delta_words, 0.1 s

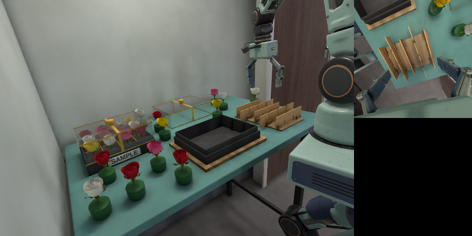R 360 218 857, 4 100 -1, -44 3 90, 138. Base. Camera 371, -4 35 93, 99 12 0

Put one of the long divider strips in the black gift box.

R left 10 down 4 away 13 tipaway 1 ccw 4 tipleft 2
